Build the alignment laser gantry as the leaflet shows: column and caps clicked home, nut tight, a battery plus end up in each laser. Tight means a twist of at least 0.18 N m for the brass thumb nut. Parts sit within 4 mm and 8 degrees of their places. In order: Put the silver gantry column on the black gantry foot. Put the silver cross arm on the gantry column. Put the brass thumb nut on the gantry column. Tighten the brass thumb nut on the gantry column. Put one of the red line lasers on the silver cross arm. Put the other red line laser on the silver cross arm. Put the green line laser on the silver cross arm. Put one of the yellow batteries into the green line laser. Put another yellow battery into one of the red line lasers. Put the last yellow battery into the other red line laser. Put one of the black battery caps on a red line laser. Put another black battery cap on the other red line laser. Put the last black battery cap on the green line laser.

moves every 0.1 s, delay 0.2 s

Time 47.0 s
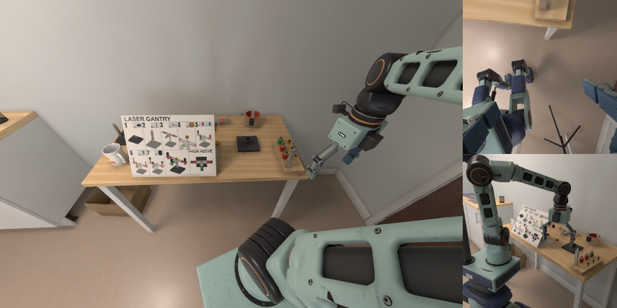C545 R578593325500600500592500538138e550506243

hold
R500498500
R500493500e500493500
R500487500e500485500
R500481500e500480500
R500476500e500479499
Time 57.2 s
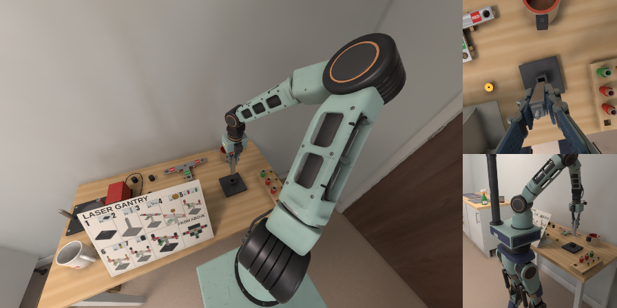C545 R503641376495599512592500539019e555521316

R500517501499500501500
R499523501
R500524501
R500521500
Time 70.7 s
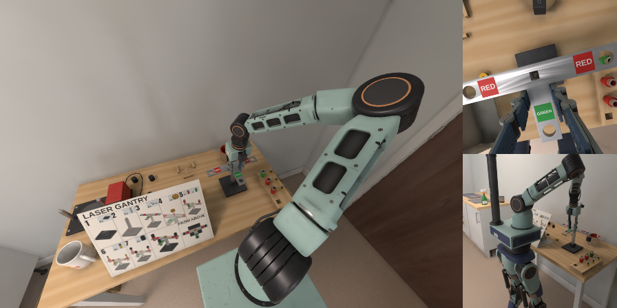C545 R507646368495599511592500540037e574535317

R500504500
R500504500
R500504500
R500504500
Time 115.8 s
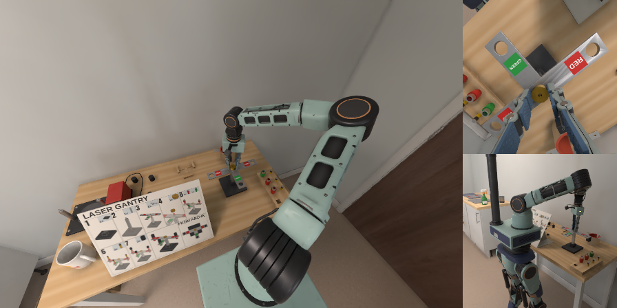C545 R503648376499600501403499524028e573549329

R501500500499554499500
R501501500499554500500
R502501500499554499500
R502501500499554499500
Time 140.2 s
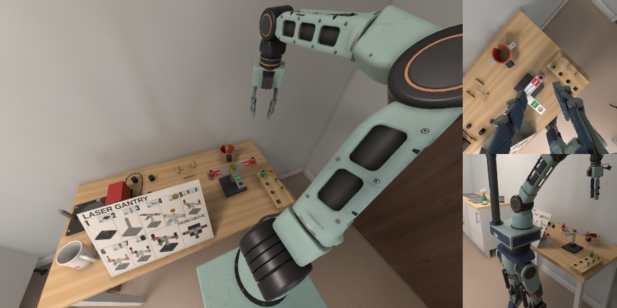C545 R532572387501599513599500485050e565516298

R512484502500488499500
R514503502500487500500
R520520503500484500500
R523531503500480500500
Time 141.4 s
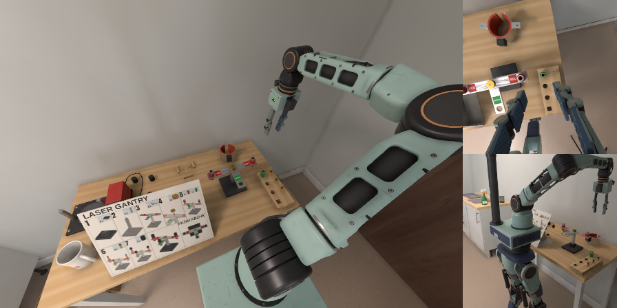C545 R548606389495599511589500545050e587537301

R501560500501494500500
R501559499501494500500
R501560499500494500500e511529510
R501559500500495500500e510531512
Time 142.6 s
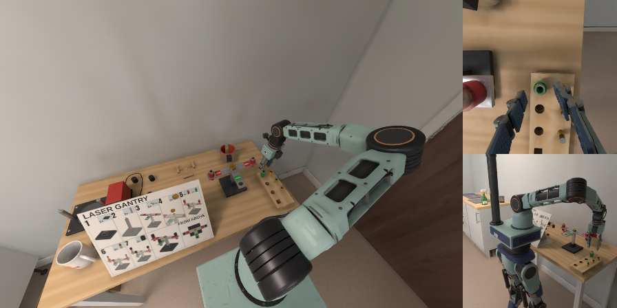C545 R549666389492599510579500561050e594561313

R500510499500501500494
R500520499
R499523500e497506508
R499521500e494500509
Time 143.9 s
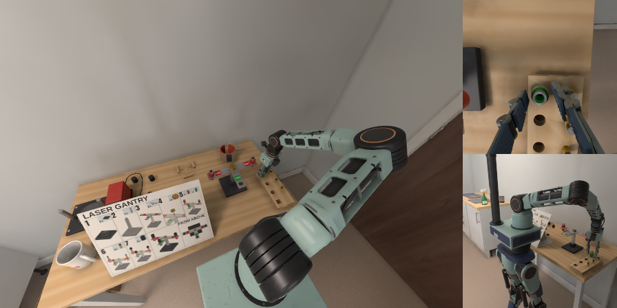C545 R549679389493599510580500560044e592564317

hold
hold
hold
hold
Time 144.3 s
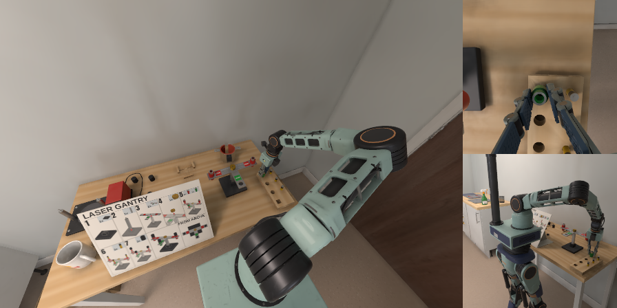C545 R549679389493599510580500560027e592564317

R500490500
R500478499
R500471495
R499468490
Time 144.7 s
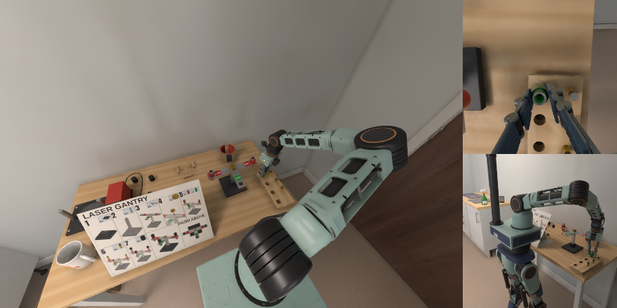C545 R549676389493599510580500560027e592561316

R496466475
R493465461
R489467454
R486469453
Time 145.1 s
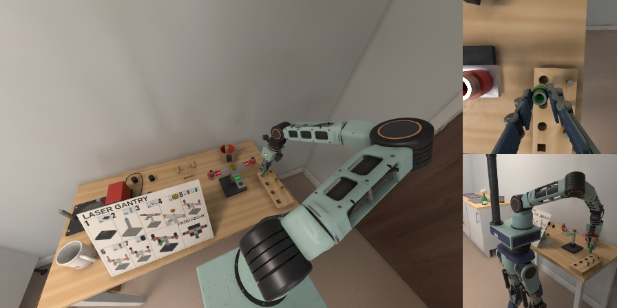C546 R548663383493599510580500560027e593553309

R478470457
R469470463
R460470473e485476490
R455472482e483481501
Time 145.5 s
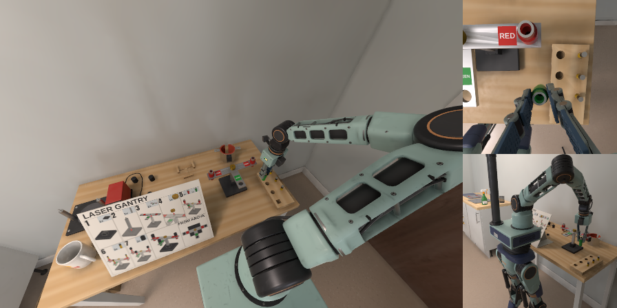C545 R542649364493599511580499560027e591537293

R453477488e481483509
R457484491e481487513
R469496494e486494514
R482506497
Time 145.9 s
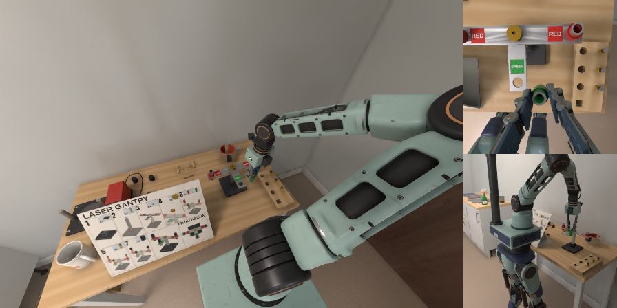C545 R521636354493599510580499560027e580525294

R492506499
R498502500
hold
hold
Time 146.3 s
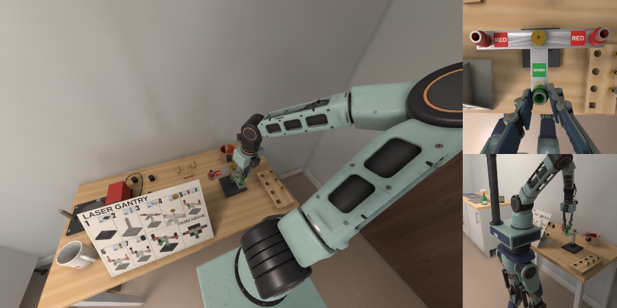C545 R514638352493599510580500560027e578525297

R499500501
R499502500
R499504500
R499505500500500499500
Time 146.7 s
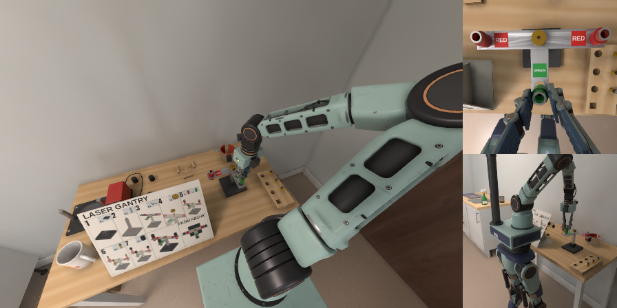C545 R514638352492599510580500560027e578525297

R499506500
R499505501
R499504501
R500504500
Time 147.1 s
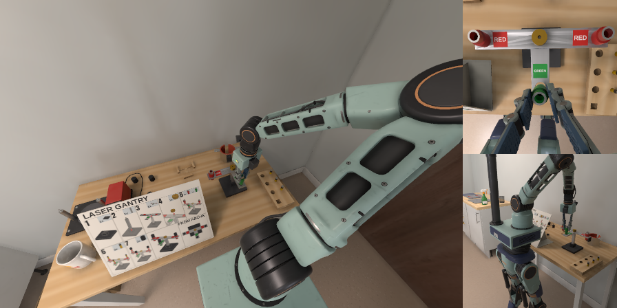C545 R513640352493599510580499560027e577525299

R500504500
R500504500
R500505500
R500506500
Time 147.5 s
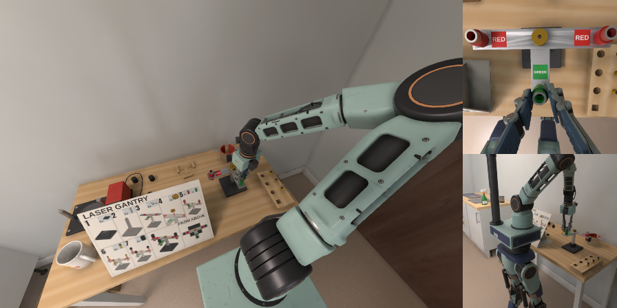C545 R513642353493599510580500560027e576526301

R500505500
R500505499
R500506499
R500506500
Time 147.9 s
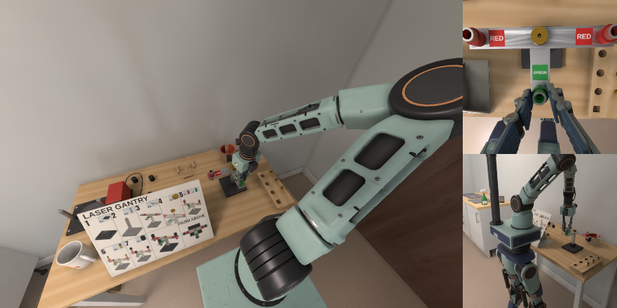C545 R513644353493599510580499560027e576526302

R500505500
R500505500
R500504500
R500503500
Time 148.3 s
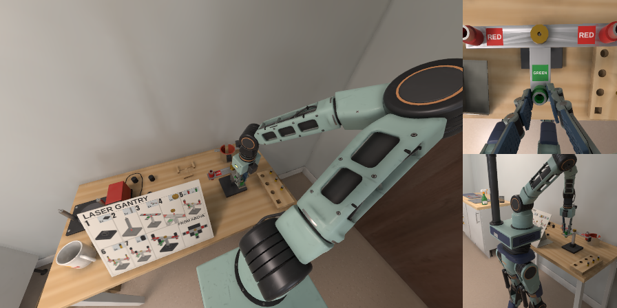C545 R513647353493599510580499560027e576527304

R500503500
R500503500
R500500500
hold
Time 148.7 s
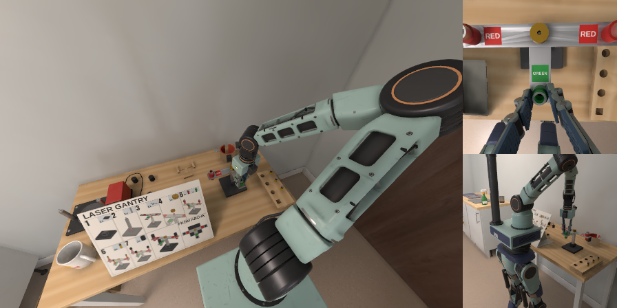C545 R513648353493599510580499560027e575527305

hold
hold
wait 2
R501500500500500500513
hold
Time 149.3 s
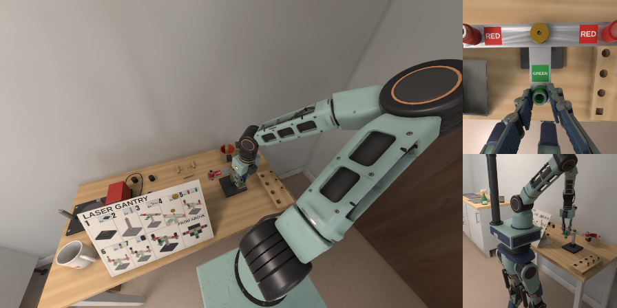C545 R513648353493599510580499560027e575527305

hold
hold
R500498500
R500489500
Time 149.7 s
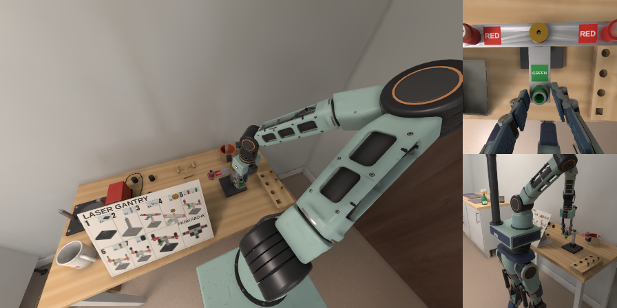C545 R513648353493599510580499560040e576527304

R500479500
R500474501500501500500
R504474501500501500528
R513479503500502500500
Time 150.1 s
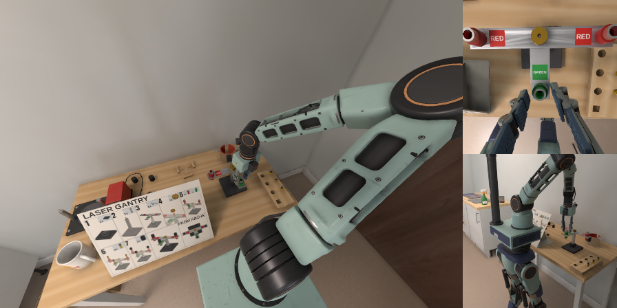C545 R513640353493599510580499560040e576524299

R524488505500503500500
R536500508500505500500e518509483
R545511510500506500500
R550519511500506500500
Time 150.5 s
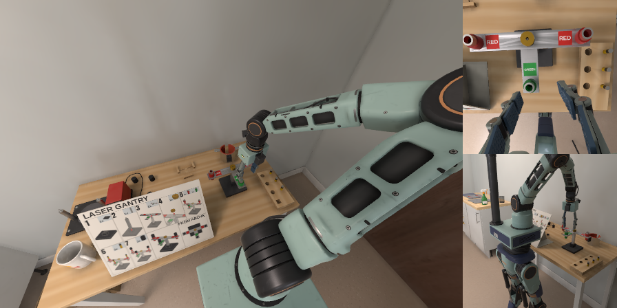C545 R523635355494599511583499556068e581525291

R550524512500505500500
R550527511500506500500
R550529511500506500500
R549530511501506499500
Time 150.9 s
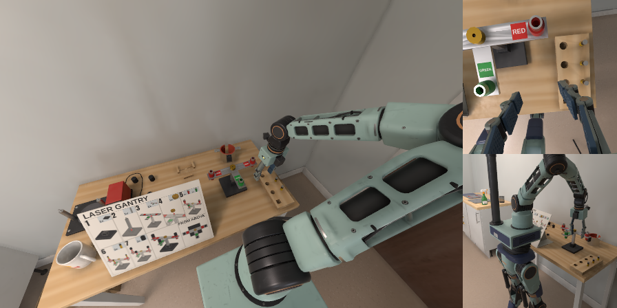C545 R545645360494599510588501548068e590533287

R547531510501506499500e517524499
R541530509500505499500
R534529508500504499500
R522524506501503499500
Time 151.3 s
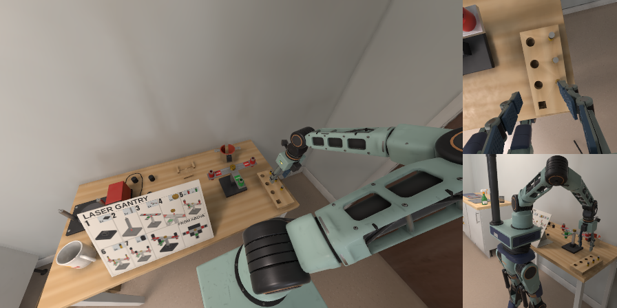C545 R566659364494599511591501541068e597544287

R511517503
R505509501
hold
hold
